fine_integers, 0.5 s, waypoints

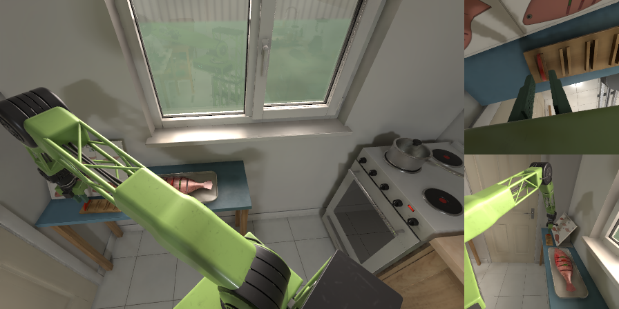R 956 263 54, 0 0 -100, -67 -74 0, 26. Camera -1 136 942, 52 -51 -69, -71 -71 0
95635,26287,5372,29303,-11273,-68,2600

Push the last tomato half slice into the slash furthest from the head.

95591,26131,2850,29316,-11272,-52,2600
